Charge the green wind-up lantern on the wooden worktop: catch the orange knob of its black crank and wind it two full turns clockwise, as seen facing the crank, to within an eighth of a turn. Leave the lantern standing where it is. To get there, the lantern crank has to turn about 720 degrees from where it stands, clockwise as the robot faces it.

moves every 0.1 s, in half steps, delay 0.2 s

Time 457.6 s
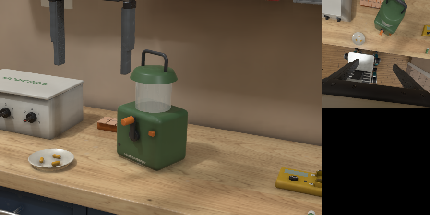C519 R470557476500600500593500464128e403471421

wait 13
Re507500492
hold
hold
Re509500491
hold
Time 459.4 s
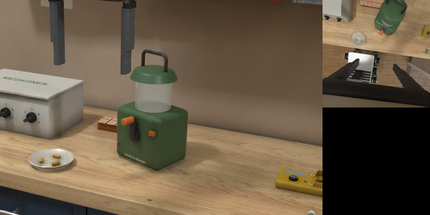C519 R470557476500600500593500464128e404471421

hold
Re511500487
R498500502502500498460
R499512508510504495460e449500532
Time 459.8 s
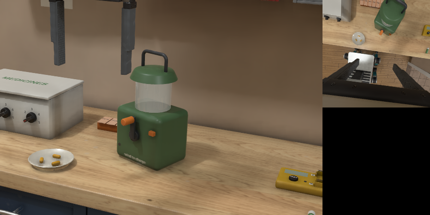C519 R470557476500600500593500464128e404471420

R501524514517508489460e407504569
R502540520525512486460e392510580
R508558529532516480462e401514567
R509572537538518477500e421512538
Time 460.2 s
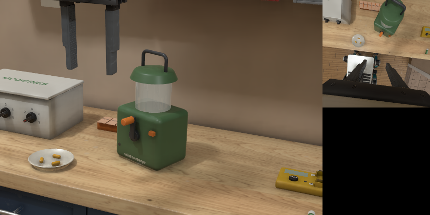C519 R470559478503600505592499462063e399471423

R511588547540520475500e451508514
R512600553542522475500e484500493
R516608555542522475500
R516604553540522475500
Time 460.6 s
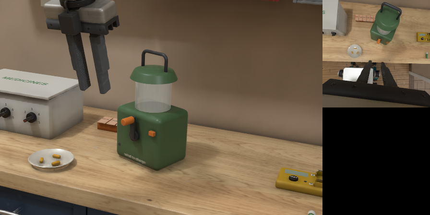C519 R471571484516596524588497453035e386472431

R512586547536518479500
R511568539530516480500
R508556533525512484500
R508548527523512484500e668518404
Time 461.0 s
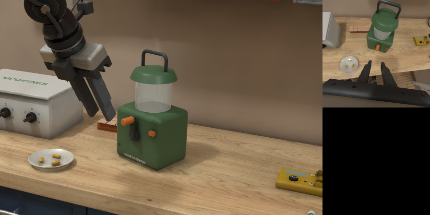C519 R473586491530587539582497443035e393471425

R510538523525514484500e695540386
R510526521525514486500e690556396
R507514517519510489500e635550432
Re575532468
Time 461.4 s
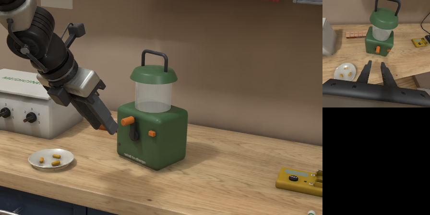C519 R475595496542577549577498436035e416472413

R502502506
hold
hold
hold
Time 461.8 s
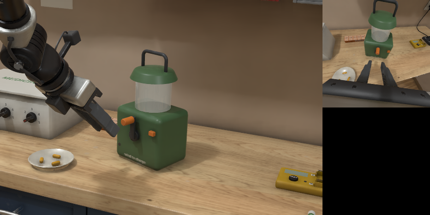C519 R476596498546572552575500434035e432479404

R511498513500500500497
R522498526500500500496
R535498541
R544500549500500500497
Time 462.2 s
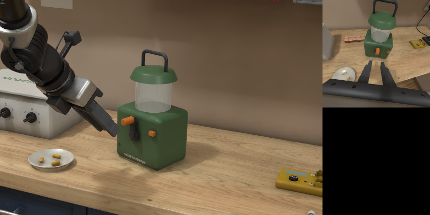C519 R477596499546572552575500434031e433479404

R544500549
R539500545
R524500530
hold
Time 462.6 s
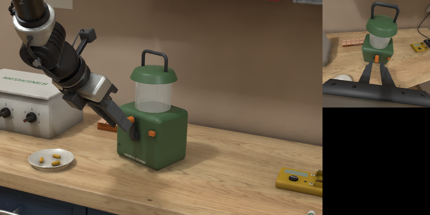C519 R483596506546572552575500434028e437480410

hold
R502500500500500500497
R502500500500500500496
hold
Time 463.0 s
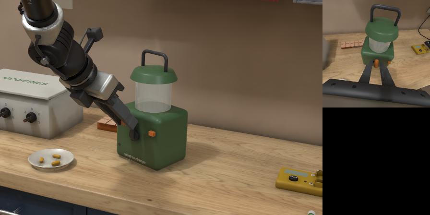C519 R485596509546572552575500434028e439481412

R500500500500500500497
hold
R500500500500500500497
hold
